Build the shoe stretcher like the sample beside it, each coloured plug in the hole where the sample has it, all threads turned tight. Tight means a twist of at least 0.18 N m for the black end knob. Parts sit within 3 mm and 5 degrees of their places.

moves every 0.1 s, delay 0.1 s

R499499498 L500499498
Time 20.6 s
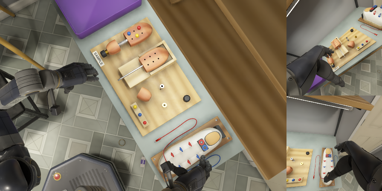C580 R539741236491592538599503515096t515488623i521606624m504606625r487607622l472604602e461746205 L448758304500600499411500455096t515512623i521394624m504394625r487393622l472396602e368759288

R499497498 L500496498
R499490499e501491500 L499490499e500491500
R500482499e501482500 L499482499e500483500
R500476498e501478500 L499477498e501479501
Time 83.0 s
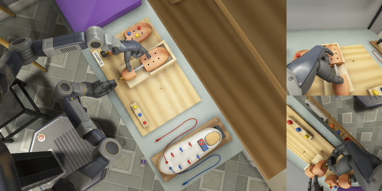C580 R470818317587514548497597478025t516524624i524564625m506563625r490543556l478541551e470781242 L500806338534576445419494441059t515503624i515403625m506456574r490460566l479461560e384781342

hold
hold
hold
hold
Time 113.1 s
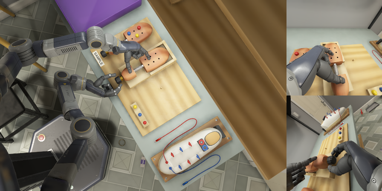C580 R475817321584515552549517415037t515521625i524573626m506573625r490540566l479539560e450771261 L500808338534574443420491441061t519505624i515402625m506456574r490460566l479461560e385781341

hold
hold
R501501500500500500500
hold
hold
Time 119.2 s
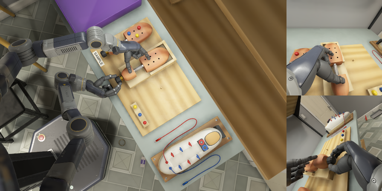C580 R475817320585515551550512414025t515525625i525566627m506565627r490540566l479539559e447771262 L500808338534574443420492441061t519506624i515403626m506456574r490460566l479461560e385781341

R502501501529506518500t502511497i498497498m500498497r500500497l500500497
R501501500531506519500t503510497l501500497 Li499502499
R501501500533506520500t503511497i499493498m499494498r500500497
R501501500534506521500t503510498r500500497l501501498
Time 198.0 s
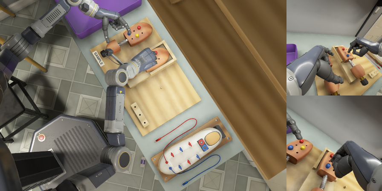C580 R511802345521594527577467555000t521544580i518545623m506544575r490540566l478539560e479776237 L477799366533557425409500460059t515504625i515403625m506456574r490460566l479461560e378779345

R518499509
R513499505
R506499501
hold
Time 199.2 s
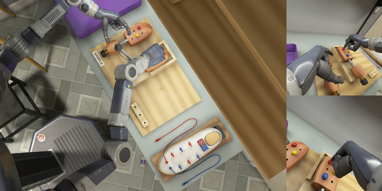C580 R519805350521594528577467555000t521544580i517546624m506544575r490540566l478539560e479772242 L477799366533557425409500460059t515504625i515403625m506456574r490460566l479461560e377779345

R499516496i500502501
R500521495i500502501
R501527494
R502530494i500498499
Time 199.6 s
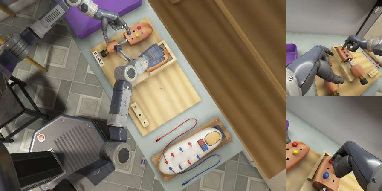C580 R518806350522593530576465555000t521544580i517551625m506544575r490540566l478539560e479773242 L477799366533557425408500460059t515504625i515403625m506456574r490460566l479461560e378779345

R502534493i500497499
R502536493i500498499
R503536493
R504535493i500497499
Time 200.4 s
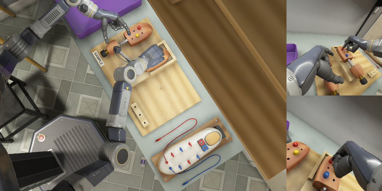C580 R518806350522593531576464555000t521544580i517549625m506544575r490540566l478539560e478773242 L477799366533557425409500460059t515504625i515403625m506456574r490460566l479461560e378779345

R500487498i500498499e504492502
R498484498i500499499e505492501
R499489497i500501500
R499496498i500502501
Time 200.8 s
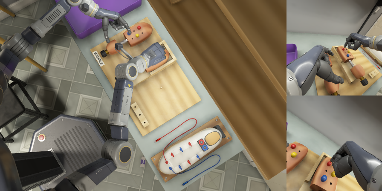C580 R519802350521594528577467555000t521544580i518545623m506544575r490540566l478539560e480771242 L478799366533557425409500460059t515504625i515403625m506456574r490460566l479461560e378779345

hold
hold
R499496495501500501500 L499498498
R498492490502500502500 L497497498
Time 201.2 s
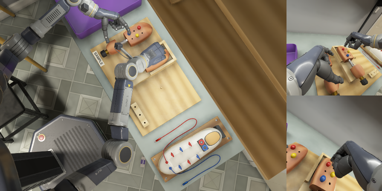C580 R519801350521594527577467555000t521544580i518548624m506544575r490540566l478539560e480770242 L477799366533557425409500460059t515504625i515403625m506456574r490460566l479461560e377779345

R497488481503501504500 L494495497
R495485473504502506500 L492494497
R494486466505502507500 L490493497
R493487461505502508500 L488491497
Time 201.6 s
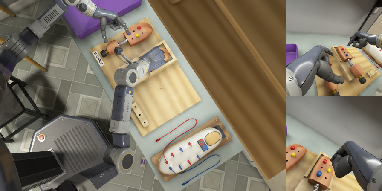C580 R517797343516594531579469552000t521544580i518547624m506544575r490540566l478539560e482774235 L475797366533557425409500460059t515504625i515403625m506456574r490460566l479461560e376780344

R492489456506502509500 L487491496
R490492453506502509500e493522463 L487491496
R490493449507503510500e488523461 L487492497
R490494447507503511500 L488492497
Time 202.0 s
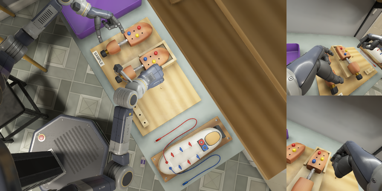C580 R513792325506592539585475547000t521544580i518547624m506544575r490540566l478539560e480784220 L470794365533557425409500459059t515504625i515403625m506456574r490460566l479461560e371781343

R490496449506502510500 L489493497
R491497455506502509500 L491494497
R493498467504502507500 L494496498
R496499479502501504500 L497498498
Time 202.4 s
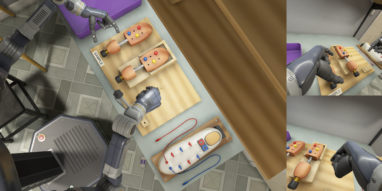C580 R509789304494587549590483541000t521544580i518547624m506544575r490540566l478539560e470794205 L465791364533557425409500460059t515504625i515403625m506456574r490460566l479461560e368781342

R498500490501500502500 L498499499
hold
R500500499
hold
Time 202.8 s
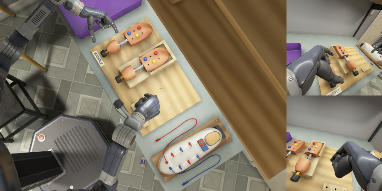C580 R508789298491586551590485540000t521544580i518547624m506544575r490540566l478539560e466797202 L464790364533557425409500460059t515504625i515403625m506456574r490460566l479461560e368782342

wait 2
Rt500500502i499503501
Rt499498518i498518504
Rt497481538i497538504
Rt495458540i498548499l501500500
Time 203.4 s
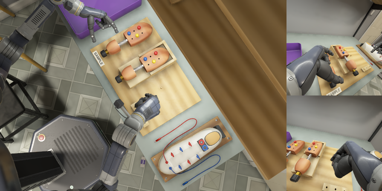C580 R508789298491586551590485540000t521545585i517553626m506544575r490540566l478539560e466797202 L464790364533557425408500460059t515504625i515403625m506456574r490460566l479461560e368782342

Rt496448524i500540495
hold
Rt499481499
Rt499492499
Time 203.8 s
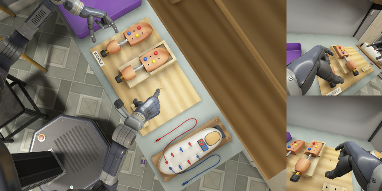C580 R508789298491586551590485540063t516495624i515603624m506544575r490540566l478538560e466797202 L464790364533557425408500460059t515504625i515403625m506456574r490460566l479461560e368782342

Ri500501500
hold
hold
hold
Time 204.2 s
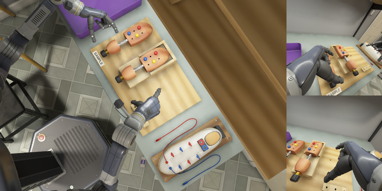C580 R508789298491586551590485540073t515487623i515606623m506544575r490540566l478538560e466797202 L464790364533557425408500460059t515504625i515403625m506456574r490460566l479461560e368782342

hold
hold
hold
hold
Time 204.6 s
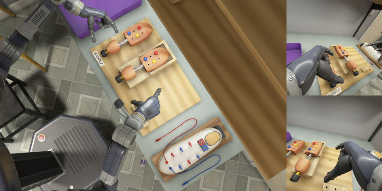C580 R508789298491586551590485540072t515487623i515606624m506544575r490540566l478538560e466797202 L464790364533557425408500460059t515504625i515403625m506456574r490460566l479461560e368782342

hold
hold
hold
hold
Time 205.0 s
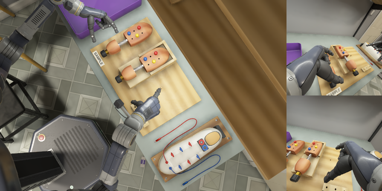C580 R508789298491586551590485540072t515487623i515606624m506544575r490540566l478538560e466797202 L464790364533557425408500460059t515504625i515403625m506456574r490460566l479461560e368782342

done
